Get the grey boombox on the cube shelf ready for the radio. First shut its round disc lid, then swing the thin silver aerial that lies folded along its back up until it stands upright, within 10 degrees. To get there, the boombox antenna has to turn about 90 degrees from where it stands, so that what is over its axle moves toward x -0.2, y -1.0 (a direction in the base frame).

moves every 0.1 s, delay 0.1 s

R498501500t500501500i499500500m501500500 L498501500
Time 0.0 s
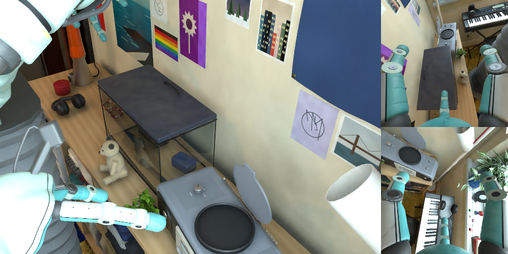C536 R476589318571567522535492407142t500418647i571541647m429541647e468519356 L437592500556554437437477426142t500582647i571459647m429459647e359616546

R504501506498499500500t500509500i492496500m508496500
R513500515494497502500t500512500i490494500m510494500
R527501530488495503500t500511500i491494500m509494500
R540502545482492504500t500507499i491495499m509495499
R550506555478490503500t500506500i491495500m509495500
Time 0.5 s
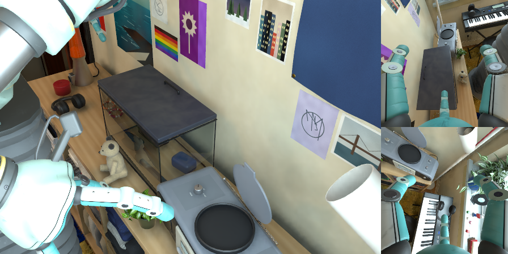C536 R483589325569571517540483410118t500432647i558533647m442533647e474524371 L437592500556554437437477426142t500582647i571459647m429459647e359616546

R554509560476489503500t500505500i491495500m509495500
R555513561476488502500t500506500i490494500m510494500
R555516560476487501500t500507500i490494500m510494500e506588605
R554520559476487500500t500508500i490494500m510494500e495598595
R554522559476486500500t500508500i490494500m510494500
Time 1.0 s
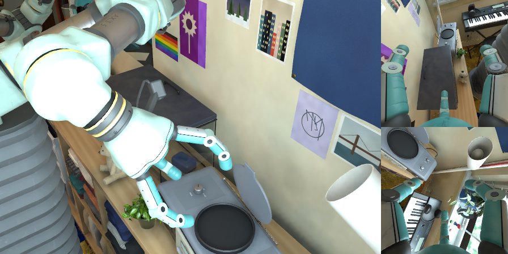C536 R506593348564577502554457428089t500443647i543525647m457525647e482554414 L437593501556554437437477426142t500582647i571459647m429459647e359616546

R553525559476485499500t500508500i490494500m510494500
R553527560477484499500t500508500i490494500m510494500
R552530560477483499500t500509500i489494500m511494500
R551532560477481499500t500512500i495497500m505497500
R548535560477479499500t500512500i495497500m505497500e471587503
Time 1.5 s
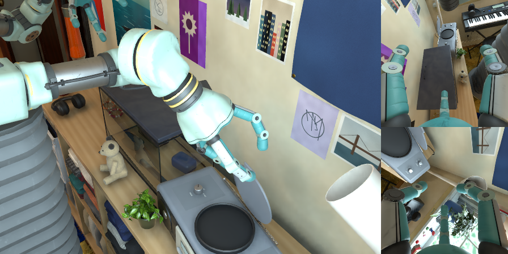C536 R528603371565575491566437459057t500457647i529517647m471517647e473598432 L437593501556554437437477426142t500582647i571459647m429459647e359616546

R546536560478477499500t500512500e473572497
R543536560479475500500t500503499i494497498m506497498
R540536558480473500500t500509497i485492494m515492494
R535534556482471501500t500503499i497498499m503498499
R530532553484469501500t500509498i493496498m507496498
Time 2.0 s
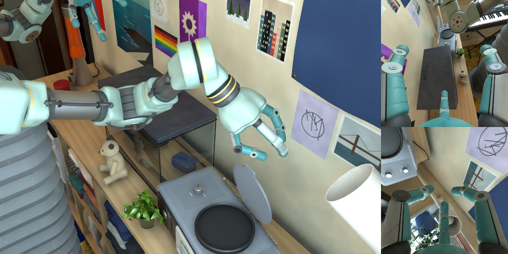C536 R545617396567573492574433503031t500471645i518511644m482511644e463622430 L437593501556554437437477426142t500582647i571459647m429459647e359616546

R523526544488472501500t500499502i508504503m492504503
R516520533491476501500
R509512520495484500500
R504506510497491500500
hold
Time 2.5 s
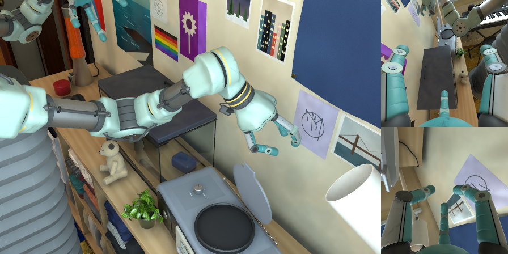C536 R552625410567574503570436533043t500470647i525514646m475514646e462627428 L437593501556554436437477426142t500582647i571459647m429459647e359616546

hold
R500500499
hold
R498503498t500506500i496498500m504498500
R491512495
R482522491t500506500i496498500m504498500
R468530484t500504500i496498500m504498500
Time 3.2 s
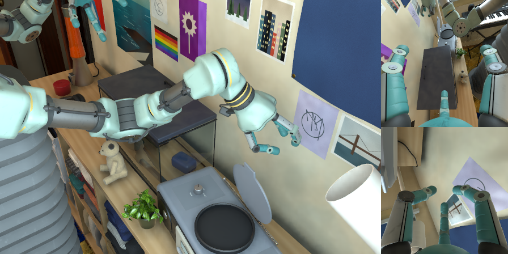C536 R551627410567574503569436534035t500475647i522513646m478513646e460629428 L437593501556554436437477426142t500582647i571459647m429459647e359616546

R456533478500499500500t500502499i498499499m502499499
R447531473501499501500t500506497i493496497m507496497
R444530471501498503500t500501500i498499500m502499500e473526497
R447534471501498506500t500503499i496498499m504498499
R451539473501497507500t500507498i492495497m508495497
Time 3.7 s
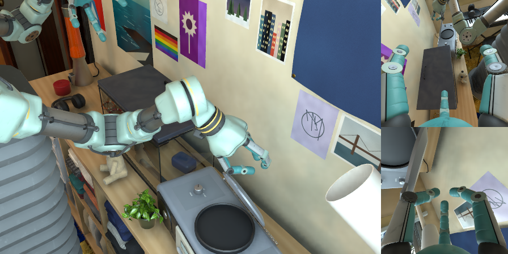C536 R533639401566575505569437535024t500481646i517510645m483510645e447641427 L437593501556554436437477426142t500582647i571459647m429459647e359616546

R458547476501497508500t500510496i488493494m512493494
R464552480501497508500t500495502i504502502m496502502
R473553484501497508500
R481551489501497508500t500492503
R489545493501497507500
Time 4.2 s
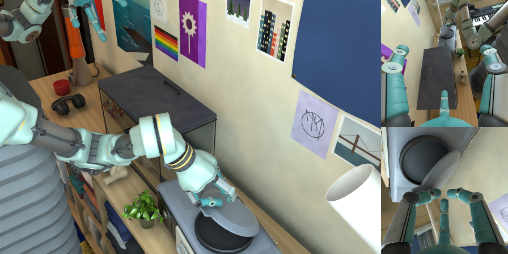C536 R517657393557581508574444537022t500480646i516509646m484509646e437651422 L437593501556554436437477426142t500582647i571459647m429459647e359616546

R494538496501498505500
R498528498501498504500
R499519499
hold
hold
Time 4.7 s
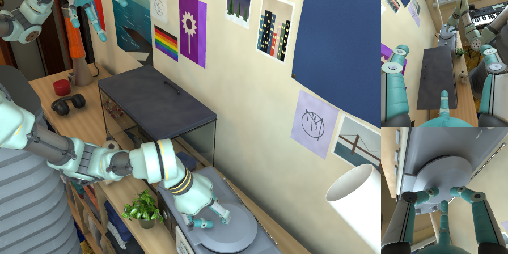C536 R515670392552585511577449539026t500480646i518510646m482510646e433654420 L437593501556554436437477426142t500582647i571459647m429459647e359616546

hold
R500503499t500498501
hold
Rt500497501
R501498505501500501500t500496502
R503491514502498502500
R506486528504497503500t500495502
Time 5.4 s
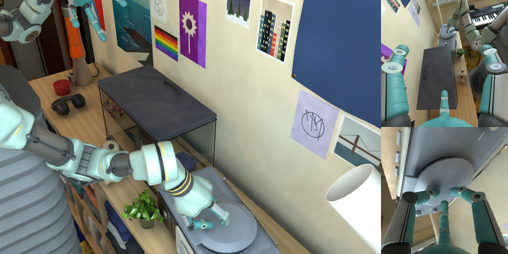C536 R515670393551585511577449539025t500480646i518510646m482510646e434653421 L437593501556554436437477426142t500582647i571459647m429459647e359616546

R508485541505496504500t500499500e513488509
R509489552506495505500t500501499e509490508
R510495557506495505500t500502499e507495502
R511504558506495505500e506497500
R513513557507495506500e506500496
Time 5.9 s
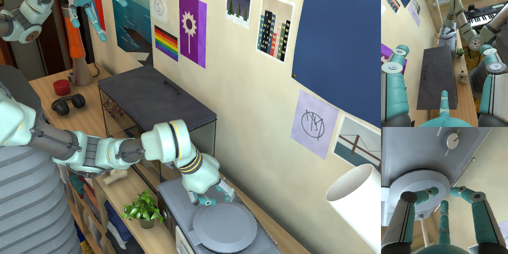C536 R519665411545587520578451540026t500478646i518510646m482510646e437651423 L437593501556554436437477426142t500582647i571459647m429459647e359616546

R513520548506495506500e507499497
R512523535506496505500e507497499
R509519521
R505512510
R502505504
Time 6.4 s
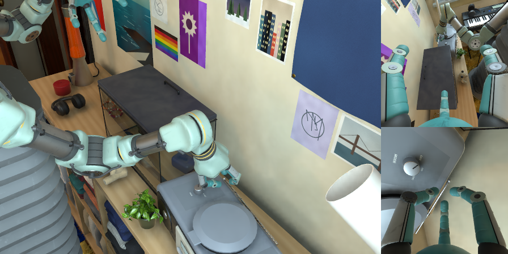C536 R523672428537588528579454540026t500479646i518510646m482510646e438650423 L437593501556554436437477426142t500582647i571459647m429459647e359616546

hold
hold
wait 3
R500502498
hold
hold
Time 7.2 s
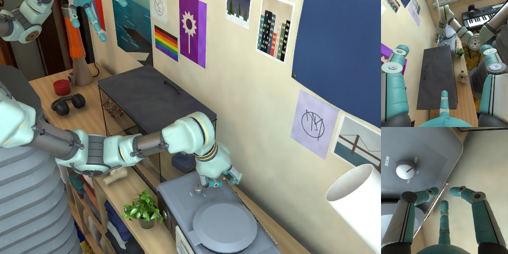C536 R524673428538588529579453540026t500479646i518510646m482510646e438650423 L437593501556554436437477426142t500582647i571459647m429459647e359616546

hold
R500502498
R503508500t500501500i499499500m501499500
R507515501t500505498i494497497m506497497
R508516502t500505500i496498500m504498500
R506514502
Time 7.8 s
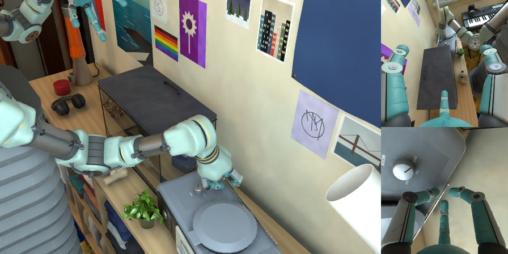C536 R525676429537588529579453540018t500483645i514508645m486508645e438650423 L437593501556554436437477426142t500582647i571459647m429459647e359616546

R504509501t500502501i499499502m501499502
Rt500503501i497498501m503498501
Ri496498500m504498500
Rt500496502i495497500m505497500
R501504500i495497500m505497500
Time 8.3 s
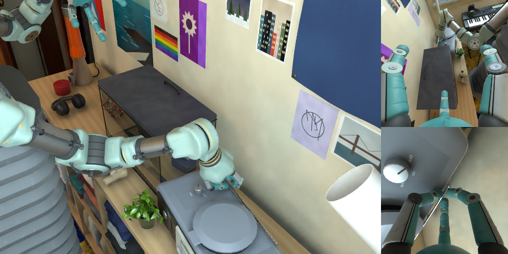C536 R526678429538588529579453540009t500489645i511507647m489507647e439650423 L436593501556554436437477426142t500582647i571459647m429459647e359616546

Ri500500499m505497499
Rt500498501i499499499m502499499
Rt500503499i493495496m506496496
Rt500508497i487492493m512492492
Rt500510495i484490490m515490489
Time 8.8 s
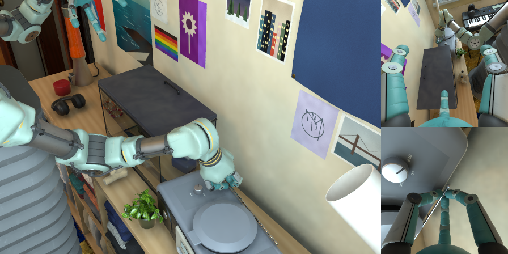C536 R526678429538588529579453540003t500488645i506505645m494505646e439650423 L437593501556554436437477426142t500582647i571459647m429459647e359616546

R500499499t500510495
R500492499
R500484498m513491491
R501479498t500507497i490494494m511494494
R501480498t500504498i492497495m509497495
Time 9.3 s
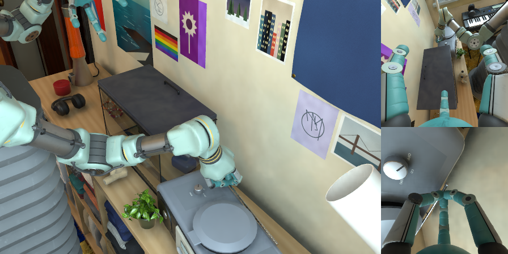C536 R526674429537588529579453540000t500491644i505501644m494501644e440649423 L437593501556554436437477426142t500582647i571459647m429459647e359616546

R501486498t500499500i499501498m501501498
R500492498t500493501i508507501m492506501
Rt500490502i511508502m489508502
hold
hold
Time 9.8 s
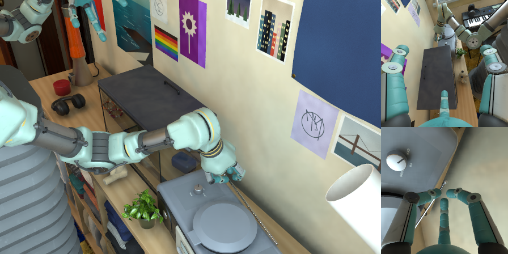C536 R527670429538588529579453540020t500481646i515509646m485509646e441648423 L437593501556554436437477426142t500582647i571459647m429459647e359616546

hold
hold
R500512499e500502497
R501521500t500504500i497498500m503498500
R506523502t500502500i497498499m503498499
R511515504t500506498i491495496m509495496
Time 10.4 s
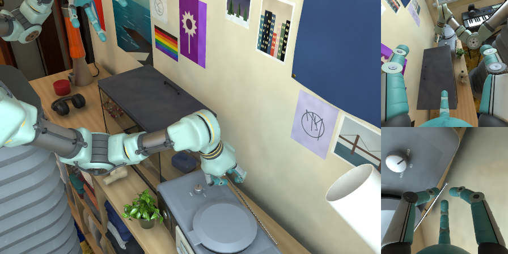C536 R527674429537588529579453540020t500482646i516509647m484509647e440649423 L437593501556554436437477426142t500582647i571459647m429459647e359616546

R510499504t500501499i498499499m502499499
R507483501500501498500t500505498i494497497m506497497
R505465496499502497500t500499500i501501501m499501501
R504453491498502496500t500504498i496498498m504498498
R506445485497502496500t500507497i492495496m508495496e524486497
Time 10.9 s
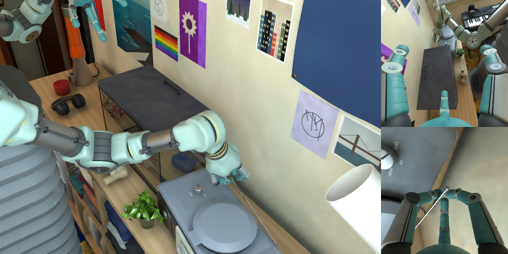C536 R530669429539588528578452540010t500485645i510506644m490506644e444646424 L437593501556554436437477426142t500582647i571459647m429459647e359616546

R508443480497503496500t500508497i491495495m509495495e529485493
R511445476497503496500i494497497
R513447472498503495500t500494504i507505505m493505505
R516450467498503495500e535474495
R518453463498503495500e533463507
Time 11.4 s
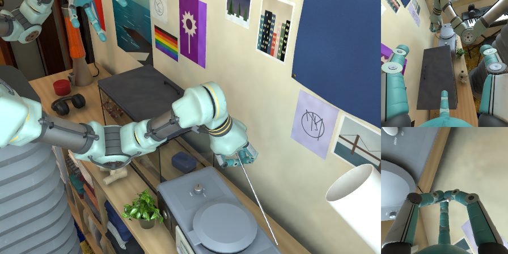C536 R535647421546586523577449539006t500488645i509505644m491505645e455640421 L437593501556554436437477426142t500582647i571459647m429459647e359616546

R520458459498503495500i503502501e533456512
R521463456497502496500e531452514
R522469453497502496500m499500500e532458502
R523473450497503496500e532468488
R524479447497503495500
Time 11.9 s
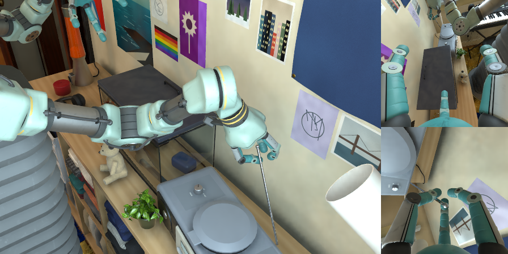C536 R543631404552583518574445538015t500484647i513508647m487508647e467625422 L437593501556554436437477426142t500582647i571459647m429459647e359616546

R525484447497503495500
R521490454498503496500
R516494465498502497500
R509497479
hold
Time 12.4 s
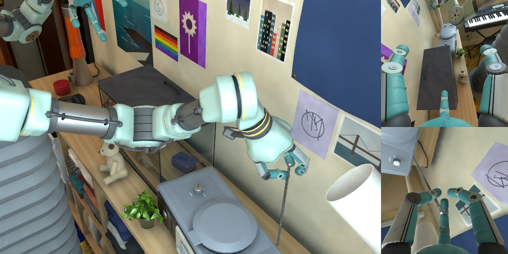C536 R552625386557581514573443537016t500484647i514508647m486508647e476621412 L437593500556554437437477426142t500582647i571459647m429459647e359616546

hold
hold
hold
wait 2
R498501499
hold
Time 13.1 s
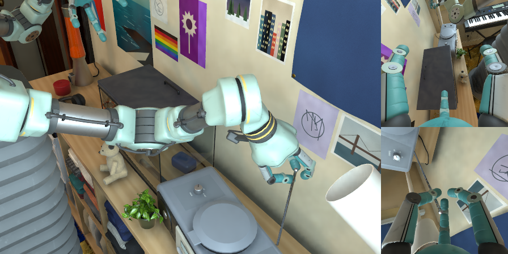C536 R553625384557581513573443538016t500484647i514508647m486508647e476621411 L437593501556554436437477426142t500582647i571459647m429459647e359616546

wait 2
R498491500t500496500i503502500m497502500
R498480501t500488500i511506500m490506500
R497465502501500499500t500480500i517510500m483510500e511462515
R494455502501500498500t500482500i516509500m484510500e510451523
R481451501502501495500e503440538
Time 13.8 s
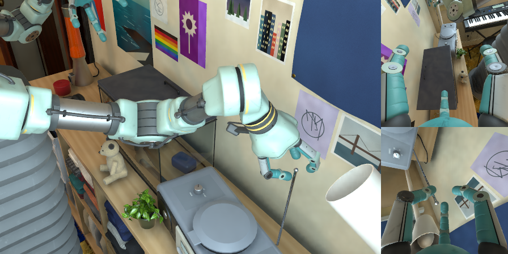C536 R552616385558580514572442537050t500466647i528516647m472516647e478613415 L437593501556554437437477426142t500582647i571459647m429459647e359616546

R465452500502501492500e494441544
R449462498503501491500
R439472496503501492500m499500500
R442484496502501494500
R452492496
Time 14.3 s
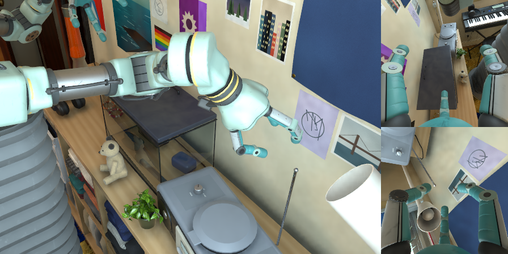C536 R535601385567573516565432534061t500461647i533519647m467519647e474592432 L437593501556554436437477426142t500582647i571459647m429459647e359616546

R469498497
R484500498500500500500
hold
hold
hold
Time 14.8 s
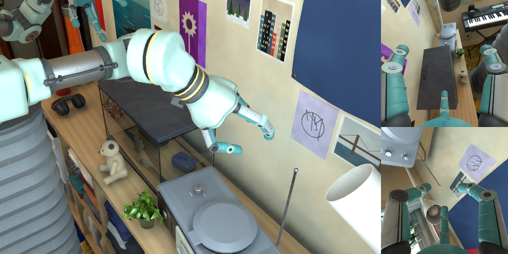C536 R527600384568572516565432534061t500461647i533519647m467519647e471587436 L437593501556554436437477426142t500582647i571459647m429459647e359616546

hold
hold
hold
hold
hold
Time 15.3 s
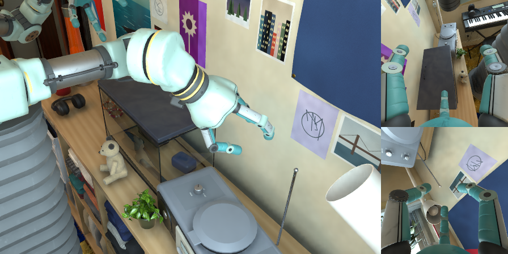C536 R527600384568572515565432534061t500461647i533519647m467519647e471587436 L437593501556554436437477426142t500582647i571459647m429459647e359616546

hold
hold
hold
hold
hold
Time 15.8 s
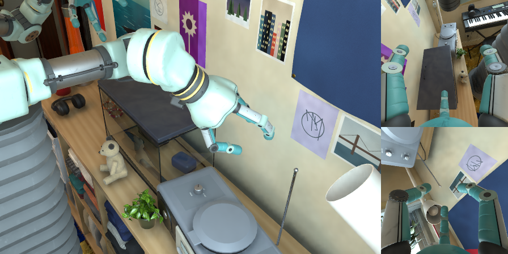C536 R527600384568572515565432534061t500461647i533519647m467519647e471587436 L437593501556554436437477426142t500582647i571459647m429459647e359616546

done
